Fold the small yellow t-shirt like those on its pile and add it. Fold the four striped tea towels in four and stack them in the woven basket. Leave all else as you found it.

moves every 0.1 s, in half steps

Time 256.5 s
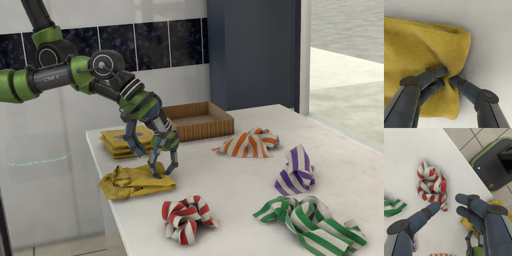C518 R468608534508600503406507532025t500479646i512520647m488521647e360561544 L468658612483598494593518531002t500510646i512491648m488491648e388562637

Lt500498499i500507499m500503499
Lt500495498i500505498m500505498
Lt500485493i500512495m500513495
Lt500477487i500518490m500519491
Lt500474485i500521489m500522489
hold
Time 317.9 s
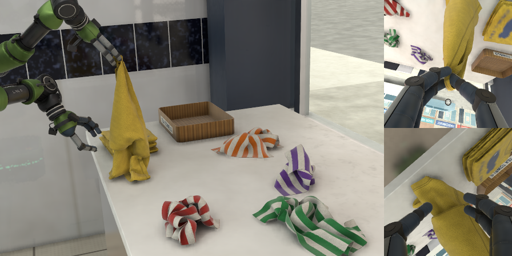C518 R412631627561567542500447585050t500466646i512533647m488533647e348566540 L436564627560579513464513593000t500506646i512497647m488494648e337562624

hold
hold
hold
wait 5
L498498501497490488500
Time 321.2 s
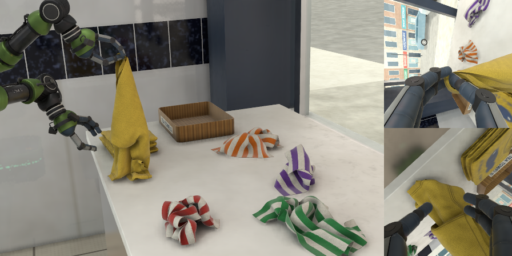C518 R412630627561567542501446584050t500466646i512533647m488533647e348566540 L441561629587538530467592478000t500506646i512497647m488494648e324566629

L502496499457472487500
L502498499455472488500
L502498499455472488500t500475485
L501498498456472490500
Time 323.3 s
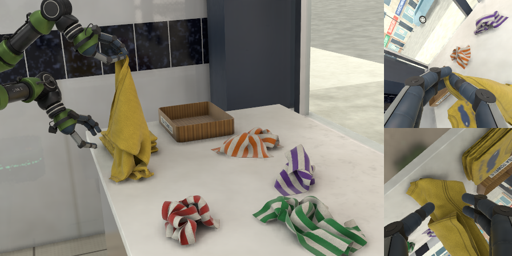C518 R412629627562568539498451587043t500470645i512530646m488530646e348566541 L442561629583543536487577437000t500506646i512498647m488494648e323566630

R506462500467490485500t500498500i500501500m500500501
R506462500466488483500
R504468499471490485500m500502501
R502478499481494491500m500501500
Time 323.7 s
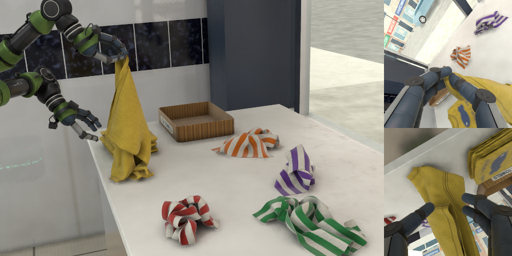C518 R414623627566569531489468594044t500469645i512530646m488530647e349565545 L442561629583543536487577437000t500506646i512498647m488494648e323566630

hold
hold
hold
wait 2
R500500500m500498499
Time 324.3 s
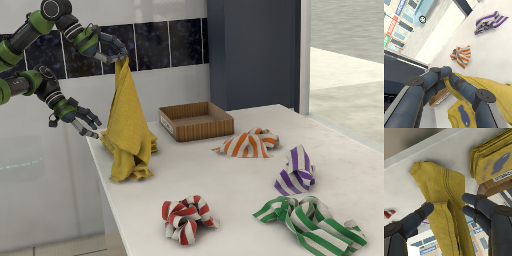C518 R414622627566569529488472595045t500469645i512531646m488531647e349564547 L442561629583543536487577437000t500506646i512498647m488494648e323566630

R513502503504506501500t500501500i500499500
R529504506509510504500t500509498i500493499m500492498
R541506507514514504500t500501500i500499500m500499500
R548508507514516506500t500510498i500492499m500493499
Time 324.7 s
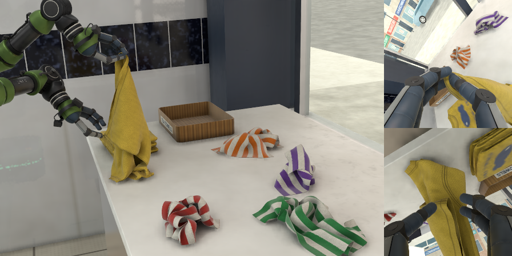C518 R418623628567569528493468594037t500473644i512527646m488526646e351564548 L442561629583543536487577437000t500506646i512498647m488494648e323566630

R549510505514514506500t500500501i500499501m500500501
R547512503512512505500t500505500i500496500m500496500
R534508501t500497502i500501501m500502501
R518506499504504501500
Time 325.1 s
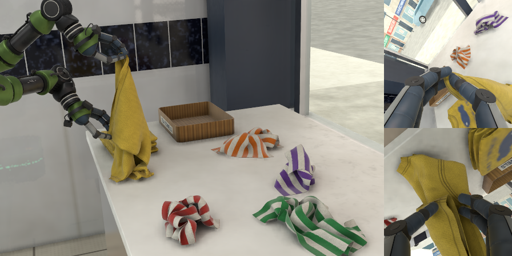C518 R425625629567569528500462593032t500475645i512525646m488524646e354563551 L442561629583543536487577437000t500506646i512498647m488494648e323566630

Rt500497501
hold
hold
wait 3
R498498499t500506500i500495500m500495500
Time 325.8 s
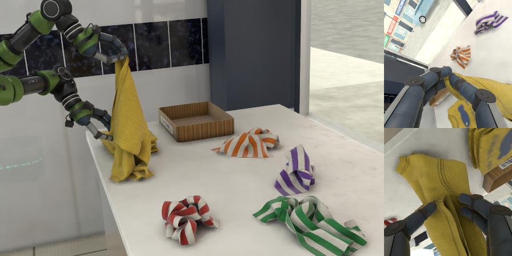C518 R426625629567569528500462592035t500473646i512525647m488526647e354563552 L442561629583543536487577437000t500506646i512498647m488494648e323566630

hold
Ri500494500
Rt500506500i500494500m500495500
Rt500506500i500494500m500495500
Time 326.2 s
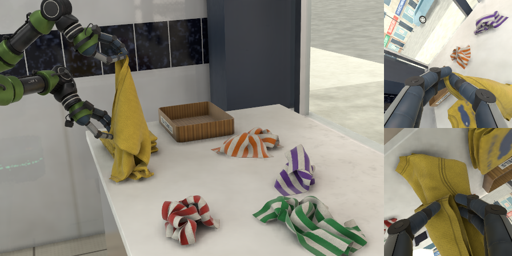C518 R426625629567569528500462592022t500481646i512519647m488520647e354563552 L442561629583543536487577437000t500506646i512498647m488494648e323566630

Rt500506500i500494500m500495500
Rt500506500i500494500m500495500
Rt500506500i500494500m500495500
Rt500506500i500494500m500495500
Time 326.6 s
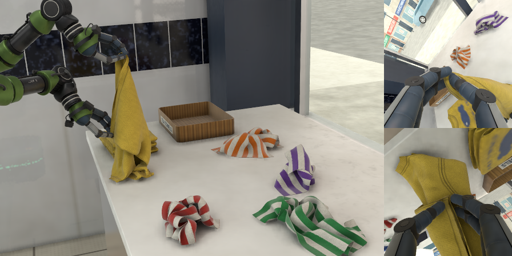C518 R426625629567569528500462592008t500488646i512512647m488514647e354563552 L442561629583543536487577437000t500506646i512498647m488494648e323566630

Rt500506500i500494500m500495500
Rt500506500i500494500m500495500
Rt500506500i500494500m500495500
Rt500506500i500494500m500495500
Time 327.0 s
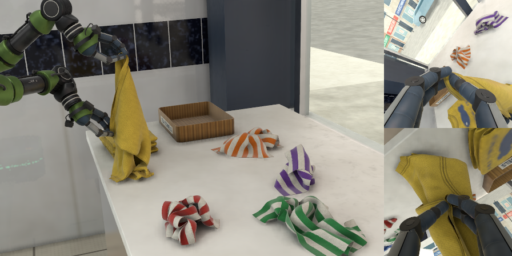C518 R426625629567569528500462592000t500493646i512507648m488509647e354563552 L442561629583543536487577437000t500506646i512498647m488494648e323566630

Rt500506499i500493499m500495500
Rt500503499m500494500
Ri500495498m500493499
Rm500492499
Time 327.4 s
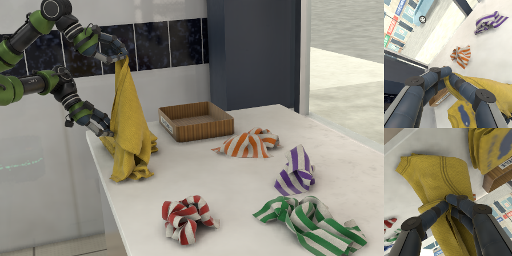C518 R426625629567569528500462592000t500493647i512506649m488506648e354563552 L442561629583543536487577437000t500506646i512498647m488494648e323566630

Rt500513494i500489495m500492496
Rt500522488i500482491m500486492
Rt500529482i500477487m500480488
Rt500528483
Ri500478488
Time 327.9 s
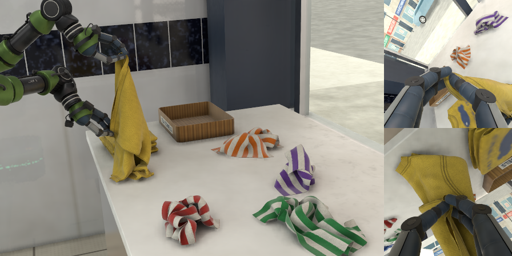C518 R426625629567569528500462592000t500494646i512504647m488506647e354563552 L442561629583543536487577437000t500506646i512498647m488494648e323566630

hold
hold
hold
hold
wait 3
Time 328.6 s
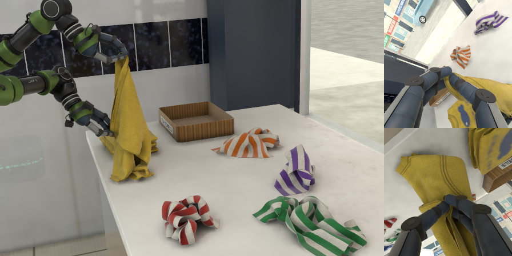C518 R426625629567569528500462592000t500494646i512504647m488506647e354563552 L442561629583543536487577437000t500506646i512498647m488494648e323566630

hold
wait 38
R496496485496494501500 L496500501513508503500
R494492471490488501500 L494500502526516505500
R492490458485482500500 L493502504538524508500
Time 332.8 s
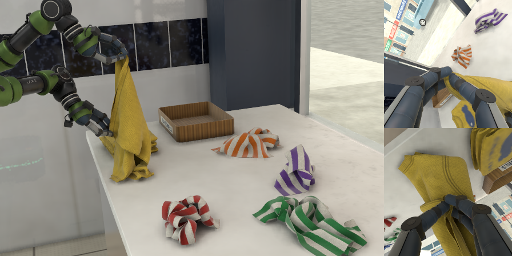C518 R425624627565570529497464593000t500495646i512504647m488506647e353563550 L441561629584542535483581444000t500506646i512498647m488494648e323566630

R491490453483480499500 L490502503543526511500
R491490453483480499500 L491502505543528511500
R490490451482480497500 L491504505543528511500
R491490453483480499500 L491504507543528511500
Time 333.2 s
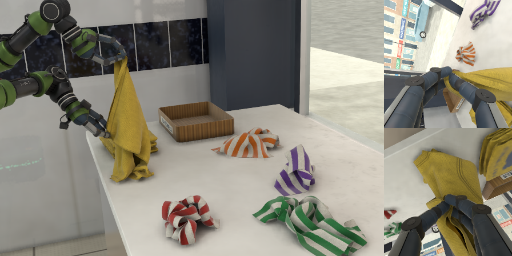C518 R424623619563572530486473595000t500495646i512504647m488506647e351565543 L440562630587539531471590467000t500506646i512498647m488494648e322566629

R491490453483478499500 L491504507544526510500
R493488454483478499500 L491502505543526513500
R500486454485480498500 L490502503544524517500
R504484455485480498500 L490500503543524519500
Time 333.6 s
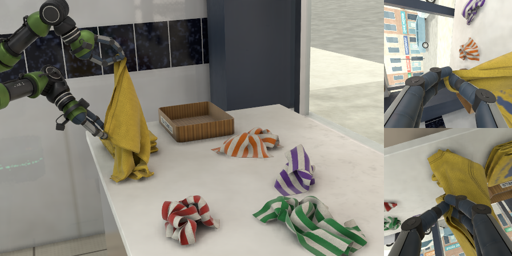C518 R423621612559575530475481595000t500495646i512503647m488506647e348566536 L439562631588538528462592493000t500506646i512498647m488494648e322566629

R506484457485480500500 L490500503543524519500
R508484456485480500500 L491500505543524519500
R508484456487480499500 L490500503543524521500
R509484458487480497500 L490500503543522521500
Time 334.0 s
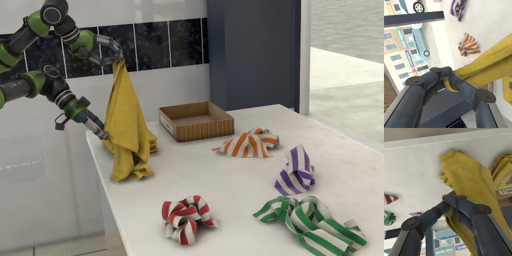C518 R425619606556577531465488593000t500495646i512503647m488506647e345567531 L438563632587541525453586520000t500506646i512498647m488494647e323566629

R508484456487480497500 L490500503543522521500
R509482458487480497500 L490502503543522521500
R508482456485480500500 L490502503543524519500m500521489
R511478457485480498500 L490500503541524522500
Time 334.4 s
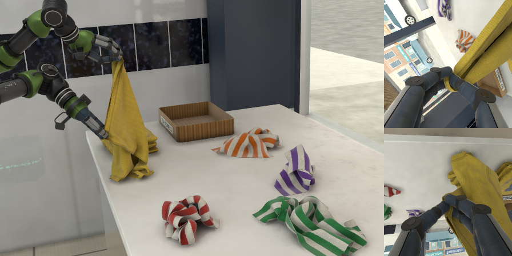C518 R426617599553579531455495589000t500495646i512503647m488506647e343567526 L437563632586545524449573545000t500506646i512498647m488494647e324566628

R511474457485480498500 L489500505538526523500
R514466461484478496500 L489498505534528526500
R516462460484476496500 L489498505533530528500
R518458462484476496500 L491496505531530529500
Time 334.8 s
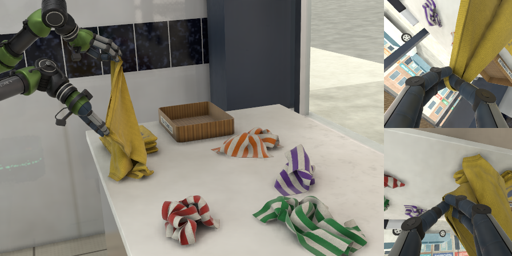C518 R429612593550581531444503583000t500495646i512503647m488506647e340567522 L436563633583553521448556565000t500506645i512498647m488494647e325566628

R520456459484476496500 L491496507529530529500
R518456460484476496500 L490496507530530531500
R520454459484476496500 L489496505530532531500
R518454460484476496500 L489496505530532531500
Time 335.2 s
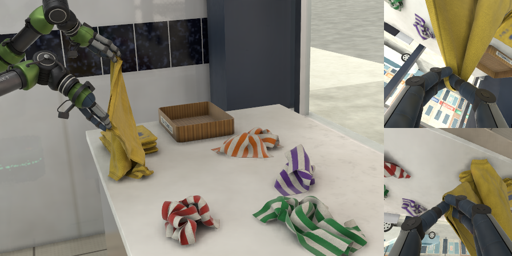C518 R432605587547583530434510574000t500495646i512503647m488506647e337566519 L434563634576563516453536581000t500506645i512498647m488494647e327565627

R519454464484476494500 L489496505529532529500
R518450468484474494500 L491496505528534525500
R520446474483474492500 L490498503527538523500
R520442476483474492500 L490496503527540521500
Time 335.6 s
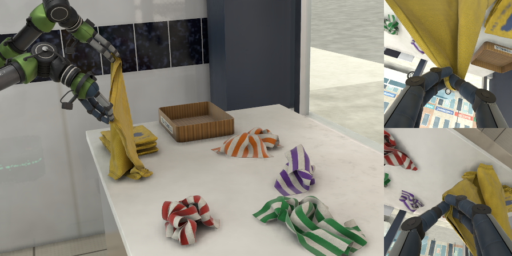C518 R435597582545584530425518563000t500495646i512503647m488506647e334566518 L433563634569571513466517592000t500506645i512498647m488494647e328565627

R519440478483476492500 L490498503527540521500
R521440479483476492500 L490498503526540520500
R519440480483476492500 L490498503526540520500
R521440479483474492500 L490498501524542520500
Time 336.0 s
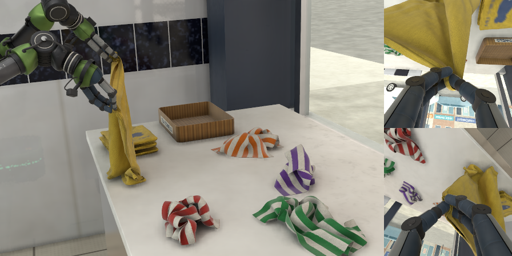C518 R439588579545585528418526551000t500495646i512503647m488506647e334566519 L432563634563577509486501599000t500506645i512499647m488494647e327565628

R519440480483474492500 L490496501524542520500
R520438484483474492500 L490496501526542518500
R519438486484476494500 L490498503527542515500
R520438490484476494500 L490498503526544511500
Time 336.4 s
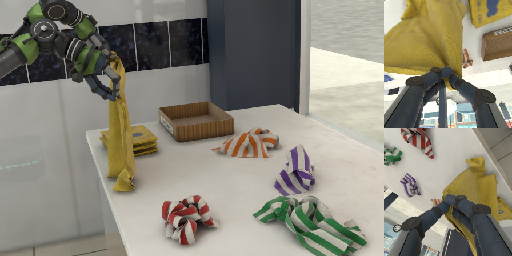C518 R442579576544586526413533537000t500495646i512503647m488506647e335566521 L431563635557582506509487599000t500506645i512499647m488494647e326565628

R518438491484476494500 L488498501526544509500
R519438493484476494500 L488498501527544509500
R519436493484478496500 L488498501527544509500
R519436493484478496500 L488498501527544509500
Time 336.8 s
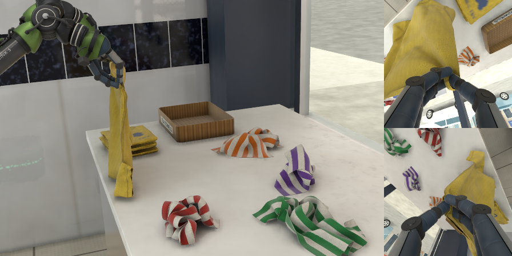C518 R445570575542587524410537522000t500495646i512503647m488506647e340567524 L429563635553584505533474591000t500506645i512499647m488494647e322566629

R519440493484478496500 L488498501525542507500
R513456494 L492498500518532505500
R505474496493490498500 L494498502
hold
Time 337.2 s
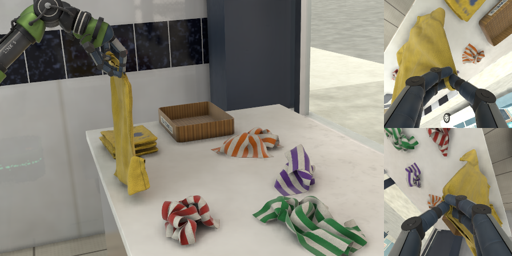C518 R447563574542588522409540513000t500495646i512503647m488506647e344567527 L428563635551586504548467581000t500505645i512499647m488494647e319566630

hold
hold
hold
hold
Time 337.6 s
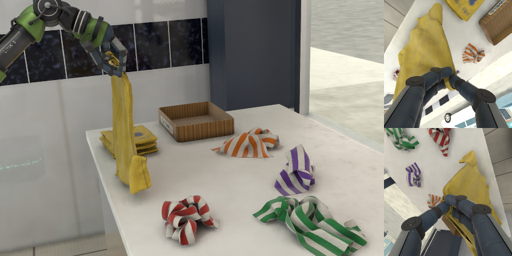C518 R447563574542588522409540512000t500495646i512503647m488506647e345567527 L428563635552586504549467581000t500505645i512499647m488494647e318566630

hold
hold
hold
hold
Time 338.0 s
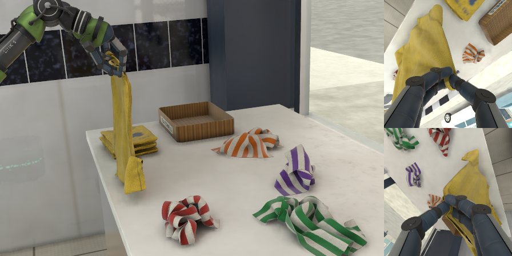C518 R447563574542588522409540512000t500495646i512503647m488506647e345567527 L428563635552586504548467581000t500505645i512499647m488494647e318566630

hold
hold
hold
hold
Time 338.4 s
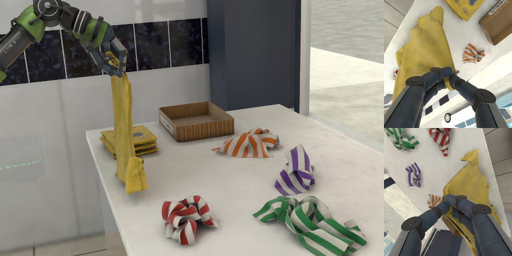C518 R447563574542588522409540512000t500495646i512503647m488506647e345567527 L428563635552586504548467581000t500505645i512499647m488494647e318566630

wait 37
R475496484502502499500 L473496485
R450492469502504501500 L449494473
R429492454504504501500 L426494461500502500500
R419496448504506501500 L417496457
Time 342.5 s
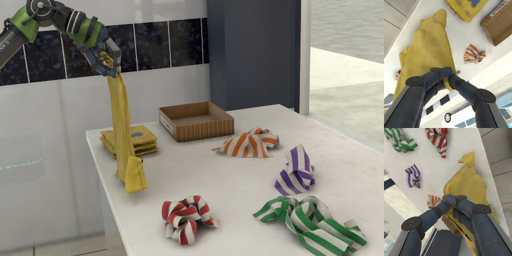C518 R442563571542588523409540514000t500495646i512503647m488506647e339567524 L423563632552586504549467581000t500505645i512499647m488494647e314567631

R417506451 L415506458
R420518454502506501500 L420518458
R426528459 L425530463499500502500
R435538462501504504500 L432540467
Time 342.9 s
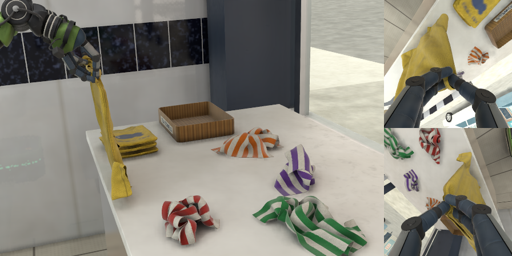C518 R430565563542588523410539517000t500495646i512503647m488506647e325565516 L410565625552586504549467581000t500505645i512499647m488494647e303567634

R453556474500502506500 L452556478497500505500
R473568485500502506500 L471568487498502507500
R488558493500500506500 L488556495498502507500
R495536497499500504500 L496536499
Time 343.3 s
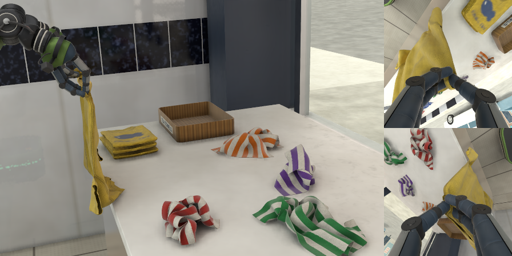C518 R424574560540589523409536518000t500495646i512503647m488506647e316562511 L404574622549587502550469581000t500506645i512499647m488494647e296566637

hold
hold
hold
hold
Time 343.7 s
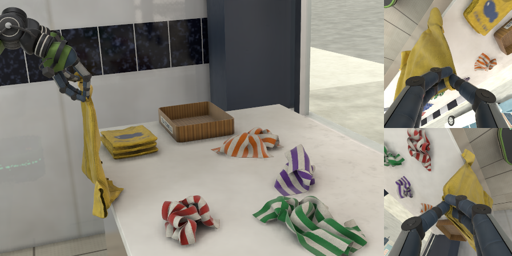C518 R424576560539589523408535518000t500495646i512503647m488506647e316562511 L405576622548587502551470581000t500506645i512499647m488494647e295566638

hold
hold
hold
hold
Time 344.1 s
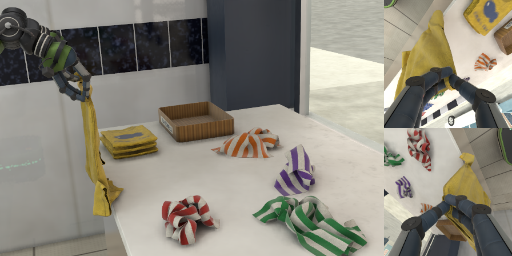C518 R424576560539589523408535518000t500495646i512503647m488506647e316562511 L404576622548587502551470581000t500506645i512499647m488494647e295566638

hold
hold
hold
hold
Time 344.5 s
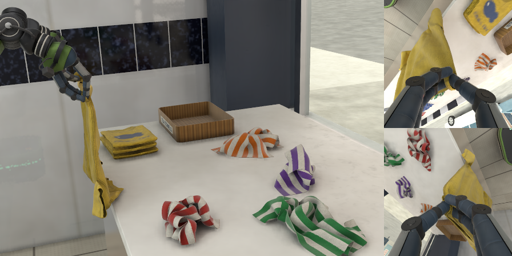C518 R424576560539589523408535518000t500495646i512503647m488506647e316562511 L404576622548587502551470581000t500506645i512499647m488494647e295566638

hold
hold
hold
hold
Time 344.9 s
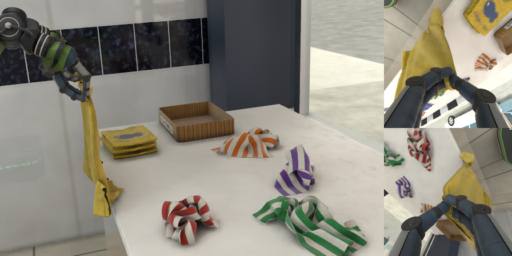C518 R424576560539589523408535518000t500495646i512503647m488506647e316562511 L404576622548587502551470581000t500506645i512499647m488494647e295566638

hold
hold
hold
hold
hold
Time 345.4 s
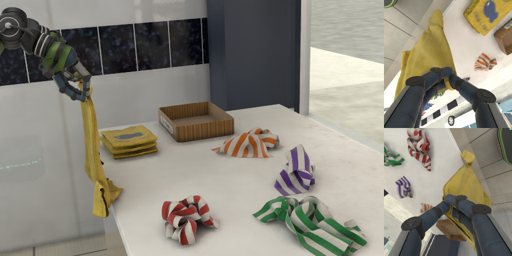C518 R424576560539589523408535518000t500495646i512503647m488506647e316562511 L404576622548587502551470581000t500506645i512499647m488494647e295566638

hold
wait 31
R496502499 L496500499
R482514495499502502500 L482514495499500504500
R468532490498504507500 L466532491498500507500
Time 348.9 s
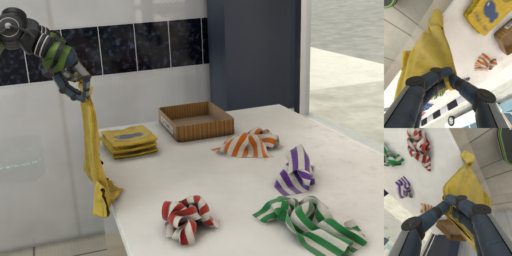C518 R424576560539590522408535518000t500495646i512504647m488506647e315561510 L404576622548588502551470581000t500506645i512499647m488494647e295565638

R454546486499504511500 L454546486499500511500
R450548485499504511500 L450550485497500511500
R461536486498504509500 L461536488
R477520492
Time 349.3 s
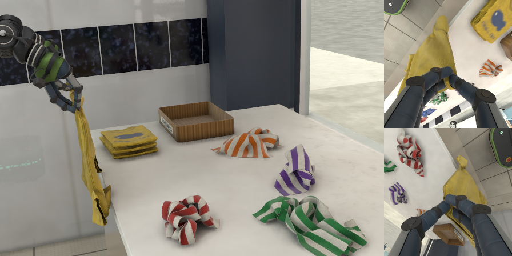C518 R417583558534592521407530520000t500495646i512504647m488506647e310559506 L397583620543590501552474581000t500506645i512499646m488494647e290564641

R491508496
hold
hold
hold
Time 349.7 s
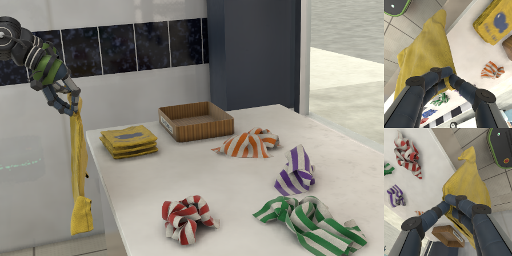C518 R416584557533592520407529520000t500495646i512504647m488506647e310558505 L396584620543590500553475581000t500506645i512499646m488494647e289564641

hold
R498502499 L498502501
R498510499e498512501 L498512501e500512500
R498526501e498528501 L498528501e500528500
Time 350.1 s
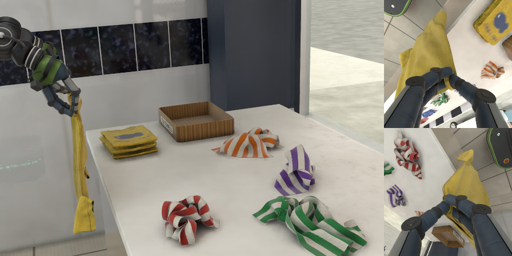C518 R416585557533592520407529520000t500495646i512504647m488506647e310559505 L396585620543590500553475581000t500506645i512499646m488494647e289564641

R498546501e498544501 L498546501e498544501
R500562500e498552499 L498560501e496552501
R500566500e498556499 L498566501e496556501
R500566500e498556499 L498566501e498558501
